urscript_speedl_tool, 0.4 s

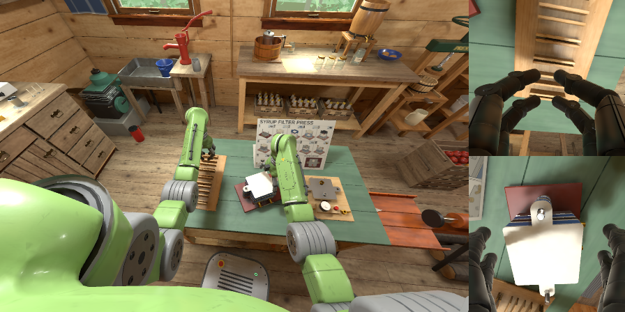R 179 692 377, 0 100 1, 32 1 -95, 126, tips 18 -74 147, 18 74 146, -18 74 147, -18 -74 147. L -148 671 500, 0 100 0, -100 0 1, 14, tips 18 15 146, 18 -15 146, -18 -15 147, -18 15 147. Base. Camera 841, 0 80 60, 100 0 0

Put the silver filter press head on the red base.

speedl(in_tool([0.207, 0.065, -0.014, -0.01, -0.01, 0.23]), a=5) # right
rq_move(0) # right
set_thumb([0.000, 0.000, 0.000]) # right
set_index([0.000, 0.000, 0.000]) # right
set_middle([0.000, 0.000, 0.000]) # right
set_ring([0.000, 0.000, 0.000]) # right
speedl(in_tool([0.000, 0.000, 0.000, 0.00, 0.00, 0.00]), a=5) # left
rq_move(226) # left
set_thumb([0.000, 0.000, 0.000]) # left
set_index([0.000, 0.000, 0.000]) # left
set_middle([0.000, 0.000, 0.000]) # left
set_ring([0.000, 0.000, 0.000]) # left
set_base([0.000, 0.000, 0.000])
